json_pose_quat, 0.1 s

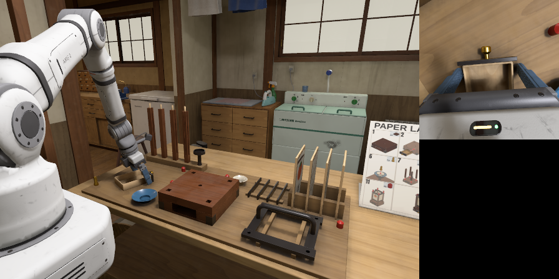R 597 278 28, 28 -10 -96, -35 -94 0, 110. Base. Camera -83 -445 482, 82 48 -30, 50 -87 -2
{"arm": {"position": [0.597, 0.278, 0.028], "rotation": [0.024, 0.974, -0.174, 0.147], "gripper": 0.110}, "base": [0.000, 0.000, 0.000]}

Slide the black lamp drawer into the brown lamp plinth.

{"arm": {"rotation": [0.024, 0.973, -0.174, 0.147], "gripper": 0.072}}
